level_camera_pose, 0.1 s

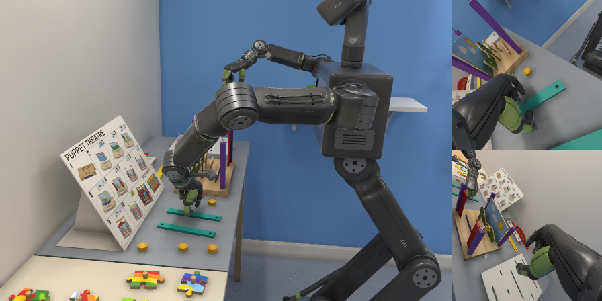R 29 313 1721, -22 96 -15, -80 -27 -53, 26, tips 16 18 124, 15 75 126, 7 43 74, -10 41 66, -21 39 60. L -86 598 1147, 1 100 0, -29 0 -96, 22, tips 16 -21 106, 17 -73 107, 6 -44 74, -10 -40 66, -22 -39 59. Base. Camera 1413, 1 32 95, 100 -2 0
R507578680478596485420473447026t500500500i500500500m500500500r500500500l500500500 L479650537501600500471500404022t500500500i500500500m500500500r500500500l500500500 B500500500

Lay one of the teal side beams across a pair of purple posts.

Rm499500500 L479652537501600500471500404023t500500501i499500500r500499499
